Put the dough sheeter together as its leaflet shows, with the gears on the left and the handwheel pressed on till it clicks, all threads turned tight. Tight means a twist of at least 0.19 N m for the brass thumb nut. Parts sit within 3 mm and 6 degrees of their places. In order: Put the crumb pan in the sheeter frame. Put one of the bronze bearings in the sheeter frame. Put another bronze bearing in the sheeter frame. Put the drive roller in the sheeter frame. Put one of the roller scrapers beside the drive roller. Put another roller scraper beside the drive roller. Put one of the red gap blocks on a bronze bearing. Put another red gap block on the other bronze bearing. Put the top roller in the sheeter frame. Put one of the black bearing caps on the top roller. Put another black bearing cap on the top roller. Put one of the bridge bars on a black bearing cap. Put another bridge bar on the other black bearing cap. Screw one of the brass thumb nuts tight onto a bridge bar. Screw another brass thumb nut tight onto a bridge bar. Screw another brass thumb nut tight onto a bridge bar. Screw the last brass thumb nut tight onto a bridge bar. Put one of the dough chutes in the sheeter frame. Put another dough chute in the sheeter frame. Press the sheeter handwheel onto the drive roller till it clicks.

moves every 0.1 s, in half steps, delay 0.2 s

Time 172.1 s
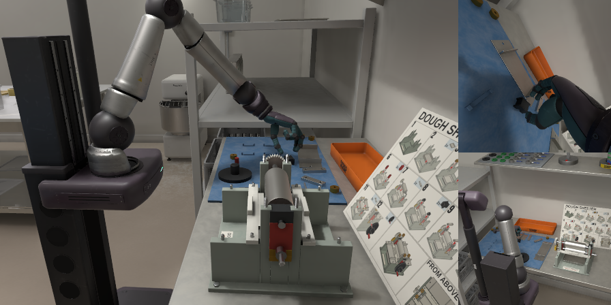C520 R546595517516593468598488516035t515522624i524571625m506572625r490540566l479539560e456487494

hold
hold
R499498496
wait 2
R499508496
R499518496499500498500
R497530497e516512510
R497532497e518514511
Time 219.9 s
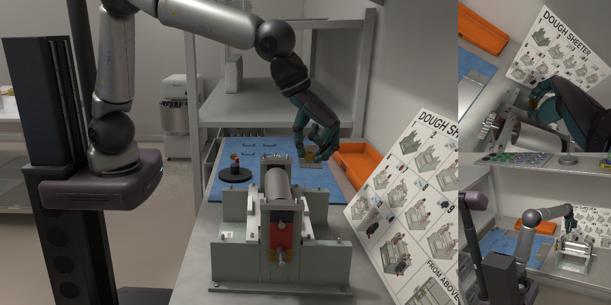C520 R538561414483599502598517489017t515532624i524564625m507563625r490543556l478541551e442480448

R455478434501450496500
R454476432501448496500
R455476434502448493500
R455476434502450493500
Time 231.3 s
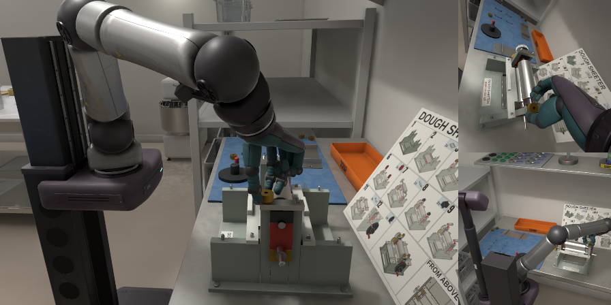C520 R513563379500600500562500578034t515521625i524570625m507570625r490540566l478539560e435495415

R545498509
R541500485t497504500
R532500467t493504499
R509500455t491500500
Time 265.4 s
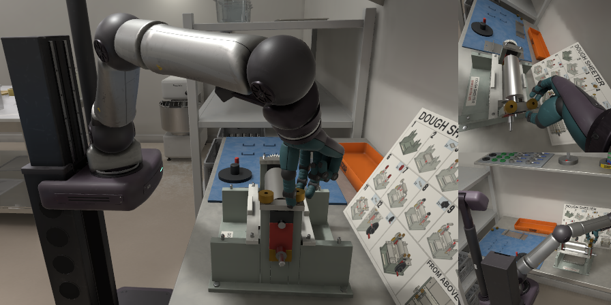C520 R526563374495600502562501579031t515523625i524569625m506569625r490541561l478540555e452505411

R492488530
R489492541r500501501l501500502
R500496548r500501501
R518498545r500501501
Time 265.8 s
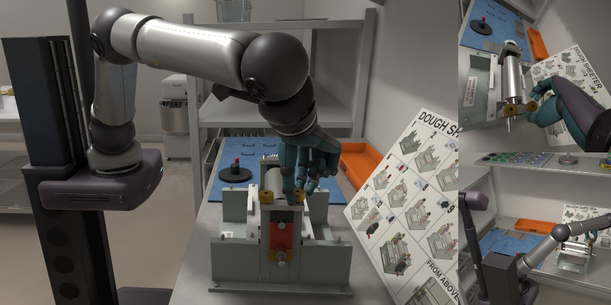C520 R526562377500600500562500578032t514522625i524569625m506569625r490539564l478540557e448500414

R536498529t500504499l500500501
R545498509t499507499r500500501
R541498483
R531500465t492506499
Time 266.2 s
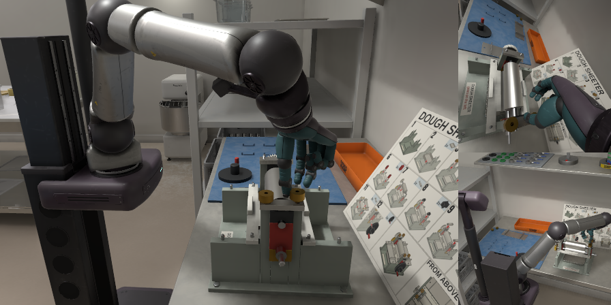C520 R528562383500600500562500578034t520520625i524569625m506569625r490540566l479539559e450499416

R507502456t491500499
R485502459t492496500
R465500475t495494501
R455500497t498494501
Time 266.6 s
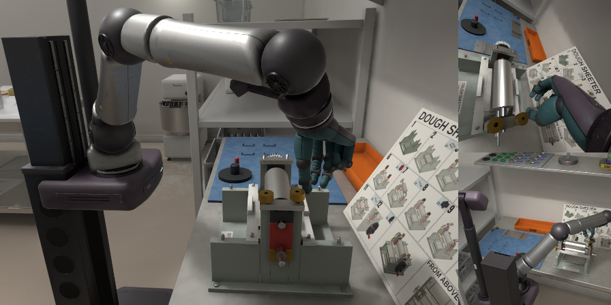C520 R533562378500600500562500578025t514530623i524569625m506569625r490540566l479539559e453504412

R458498521t501495501
R467498537t504497501
R489498545t508500501
R511498543t509504500
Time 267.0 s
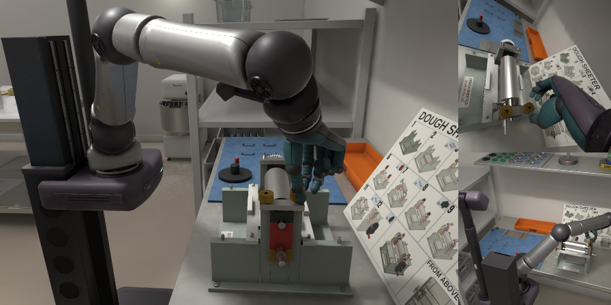C520 R527562377500600500562500578034t506520624i524569625m506569625r490540566l479539559e448500414

R534498529t507508500
R545500509t504510499
R541500485t499511499
R532500467t494509499
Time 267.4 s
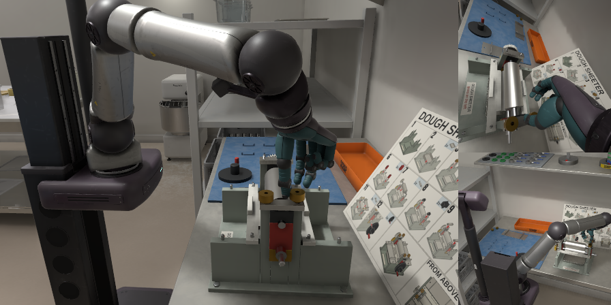C520 R528562383500600500562500578037t520518625i524569625m506569625r490540566l479539559e449499416

R510500457t491502500
R488502460t491497500
R465502475t492493501
R455502495t495490501
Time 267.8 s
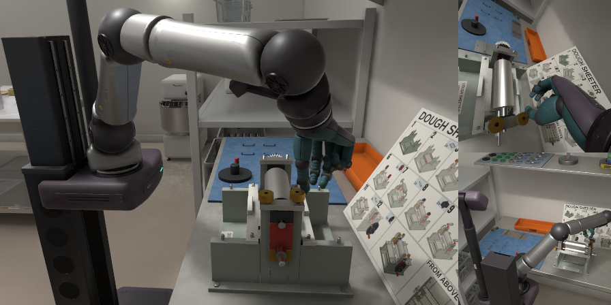C520 R533562379500600500562500578021t519533623i524569625m506569625r490540566l479539559e453503413

R455500518t499487502
R465500536t505488502
R486498544t511494502
R511498543t511501501
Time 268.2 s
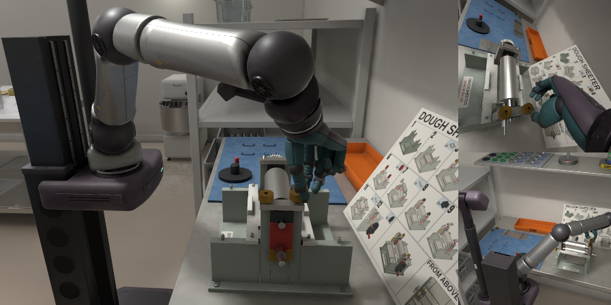C520 R527562377500600500562500579033t504521623i524569625m506569625r490540566l479539559e448500414

R533498527t509505500
R544500507t504507500
R541500485t500509499
R532500467t494510499
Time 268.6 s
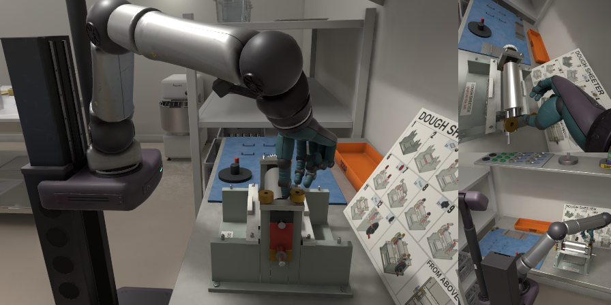C520 R527562382500600500562500578039t519515625i524569625m506569625r490540566l479539559e448498416

R512500457t488507500
R487502458t487500501
R465502473t489494501
R452502494t493490501
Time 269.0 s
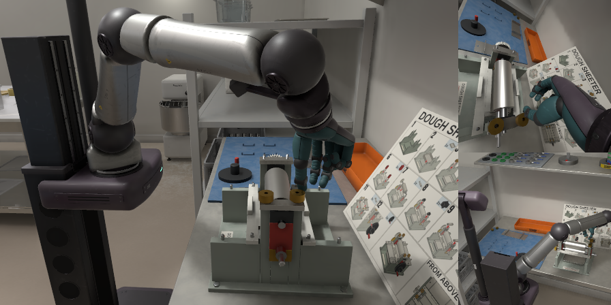C520 R533562380500600500562500578023t522532623i524569625m506569625r490540566l479539559e453503413

R452500515t498487502
R464500532t504487503
R484500543t511491503
R509500543t513499501
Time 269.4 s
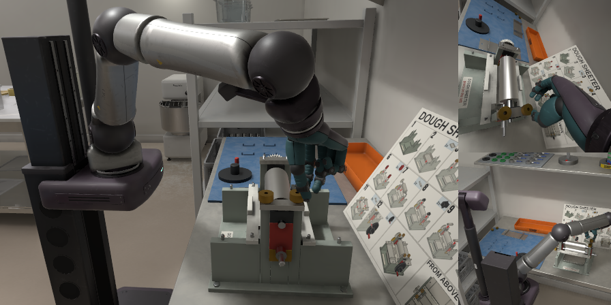C520 R527562377500600500562500579032t502523623i524569625m506569625r490540566l479539559e448500414

R532500528t510505500
R543500510t506509499
R541498485t501512499
R534498467t495513499
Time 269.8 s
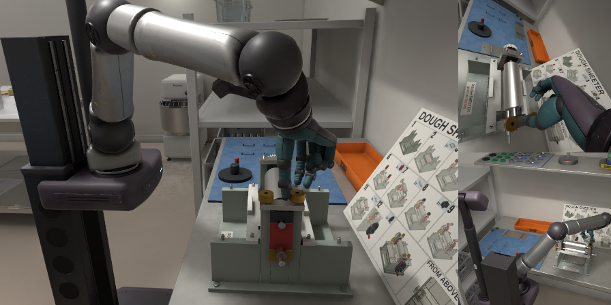C520 R528563382500600500562500578042t520513625i524569625m506569625r490540566l479539559e449499416

R515500454t492510499
R495502449t487504500
R467504460t487495501
R452504473t487490502
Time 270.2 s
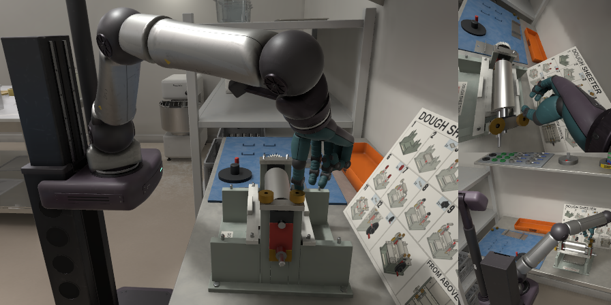C520 R533562380500600500562500578022t526532623i524569625m506569625r490540566l479539559e453503413

R452504487t492486503
R466502498t498487502
R483498505t503494501
Rt505499500
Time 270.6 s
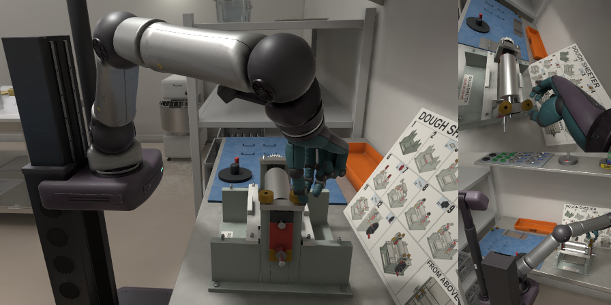C520 R528563374500600500562500578027t510528623i524569625m506569625r490540566l479539559e451504411

hold
R497498503t503502500
hold
hold
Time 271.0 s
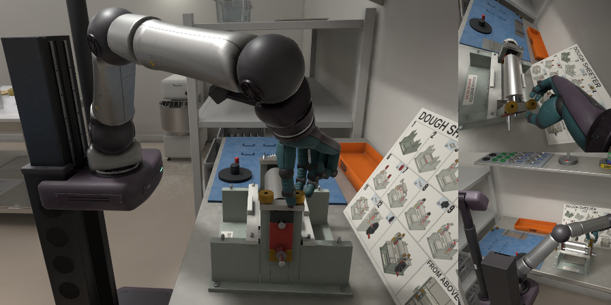C520 R526563374500600500562500578031t514523624i524569625m506569625r490540566l479539559e449502412

hold
R502498506
R502498512
R497498526
R491498540
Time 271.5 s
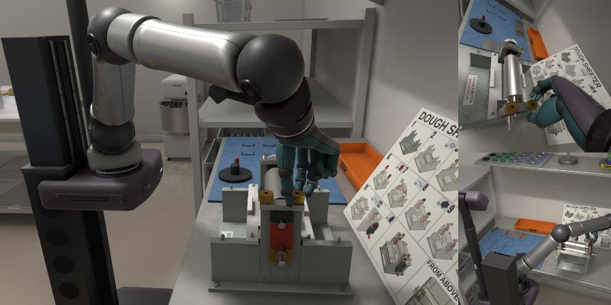C520 R526563375500600500562500578030t515524624i524569625m506569625r490540566l479539559e449502412

R499498546
R514498546
R532500530
R543500512t499505499
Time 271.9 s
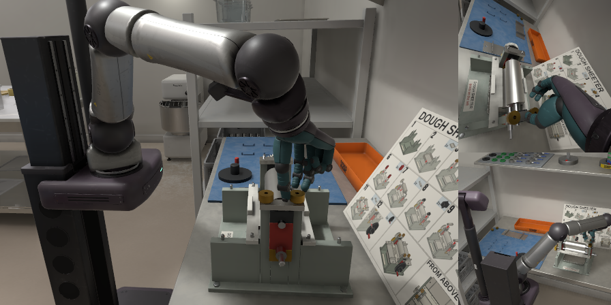C520 R526563381500600500562500578034t516520625i524569625m506569625r490540566l479539559e447498416

R542498487t497506499
R534498467t492506499
R509502455t491501500
R487502458t493497501
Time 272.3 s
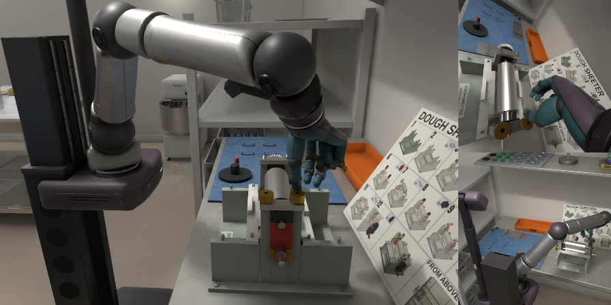C520 R533563382500600500562500578025t519529623i524569625m506569625r490540566l479539559e452502414

R465500475t496495501
R455500495t499493501
R457498517t501495501
R467498535t505496501
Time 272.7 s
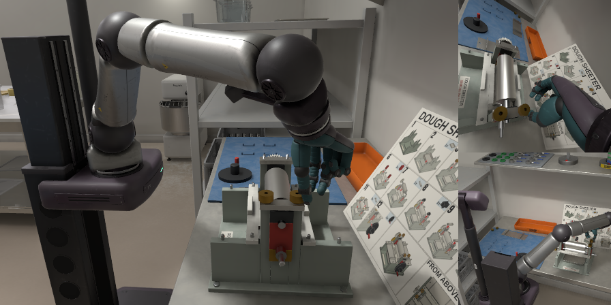C520 R529563376500600500562500578029t508526624i524569625m506569625r490540566l479539559e451503412

R486498544t508500501
R510498545t509504500
R536498537500500500500t507508499
R553498522t504510499
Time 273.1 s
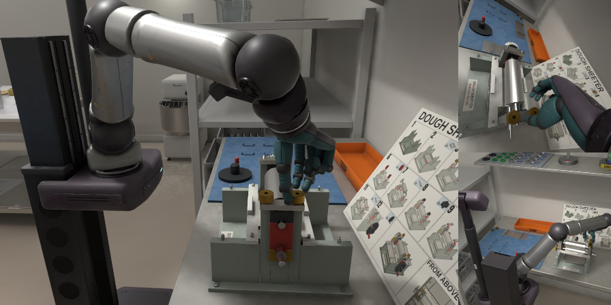C520 R526563380500600500562500578038t512516625i524569625m506569625r490540566l479539559e447499415

R554498492t500510498
R541500462t495506499
R510500445t496500500
R482500447t497498501
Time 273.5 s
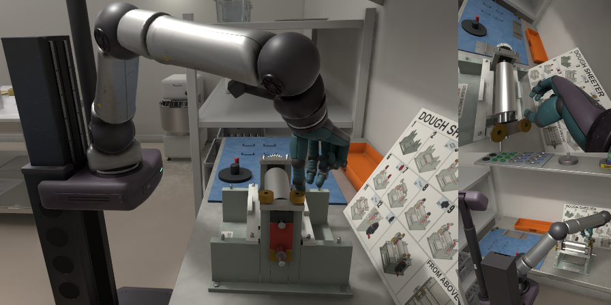C520 R534563381500600500562500578028t518527624i524569625m506569625r490540566l479539559e453503414

R457500463t498497501
R447502483
R456500499
R469498507
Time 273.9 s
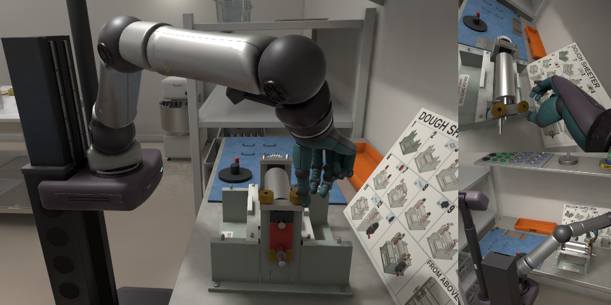C520 R530564374500600500562500578030t515524625i524569625m506569625r490540566l479539559e452505411

R483498507
hold
hold
hold
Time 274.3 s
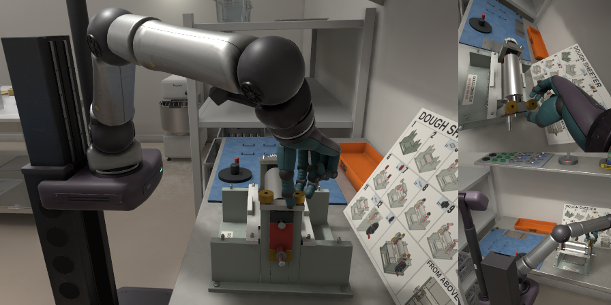C520 R526564374500600500562500578030t515524625i524569625m506569625r490540566l479539559e449502412

R497498503
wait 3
Rt500508500i499495500m500494500
R498498501t500512500i499489500m500488500
Rt500505499i500496500m500497499
R499498502500506500500t501508497i500498499m500498498r500500499l500500499
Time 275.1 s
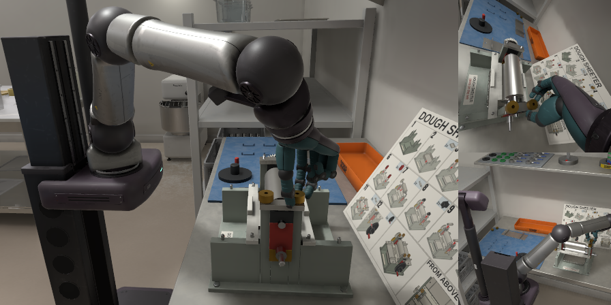C520 R526564375500600500562500578024t515528625i524567625m506566626r490540566l479539559e449502412

R499498502500532500500t502519493i499495497m499494496r500500497l500500498
R499496502500562500500t503528489i498489496m499488495l501500497
R499496502500584500500t502525491i498491497m499490496r500500497
R499496504499592498500t503522492r500500497l501501498
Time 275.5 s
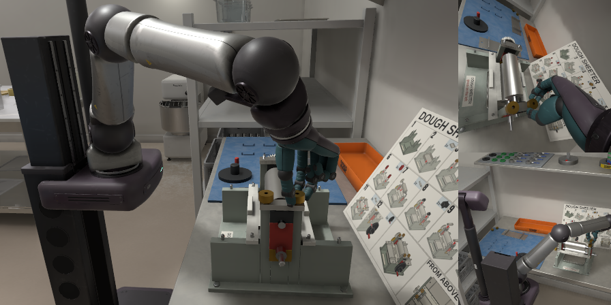C520 R525564374499600500573500569016t515532624i524563624m506563624r490540564l479539557e446499414

R501496502499596498500t503519493i499494498m500491496r500500497l501500498
R501496502498592499500t505522492i499492497m500491496r500500497l500500498
R501494502498566499500t507525491i498491497m500490496r500500497l500500498
R501494502498536499500t508526490i497490497m500489496l500500498
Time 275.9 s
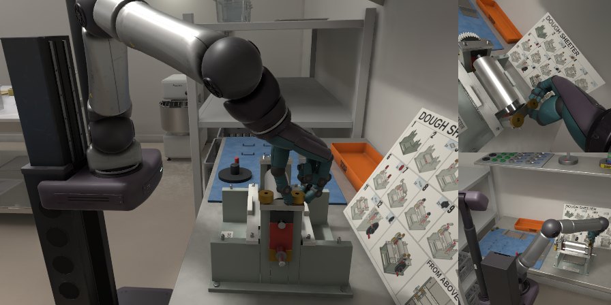C520 R525564375499600500598500522015t512532624i524562624m506563624r490540561l479540555e441489426

R500496500499514498500r500501498l500501498
Rm500489495r500501498l500501498
hold
Rt510526489i498490496r499501499l500501499
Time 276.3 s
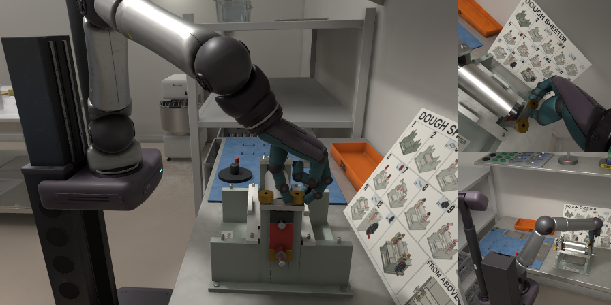C520 R525564375500600500600500506015t511533624i524562624m506563625r491540558l479541552e440486430

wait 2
R502496501498532501500t511525490r500502499
R502496501500564500500
R502496501498590501500
R500496500500598500500
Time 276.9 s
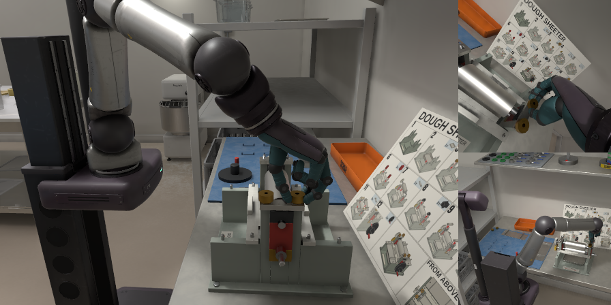C520 R525564375500600500600500503014t512533623i524562624m506563624r490542556l478542551e440486431

R502496499498602499500
R501496498498598499500t512526489m500487494
R501494496498570499500
R499494498498540499500
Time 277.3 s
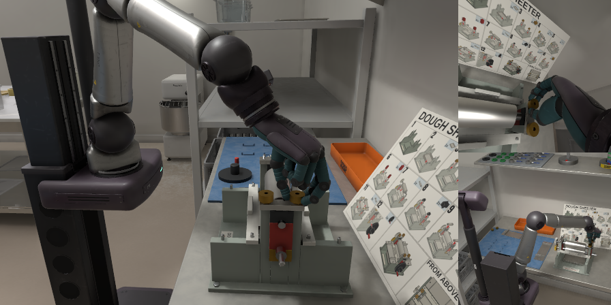C520 R525564375499600501588501452014t510533623i524561624m506564624r490543556l478542551e442481444

Rt516526489i497489496
hold
hold
R502496501500500500500t515526489i497487495m499491496
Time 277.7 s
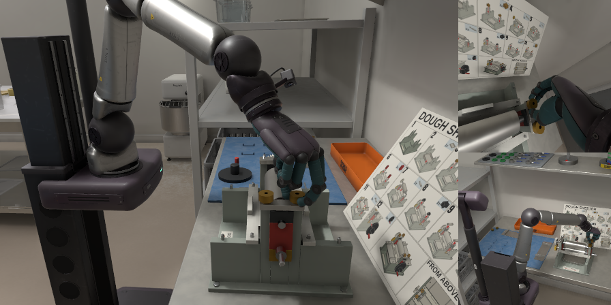C520 R525564374500600500569499428014t510533623i524562624m507562624r490543556l478542551e446481452

hold
hold
Rt516526489m499492497
R503496503501518502500
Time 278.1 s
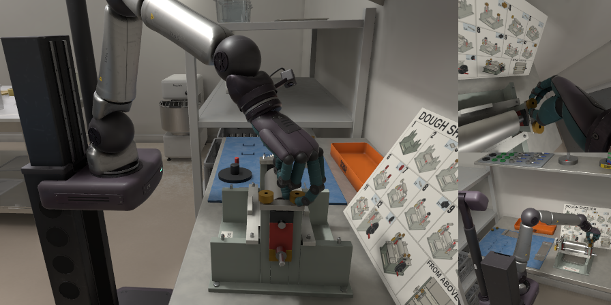C520 R525564374500600500569499428014t511533623i524563624m506561623r490543556l478542551e445481451

R503498503501548502500
R503498503500578500500t517527488i497485495m500494498
R503498503500602500500
R508496506498612501500m500498499
R512494505496588501500t517524489i498483494m500501501
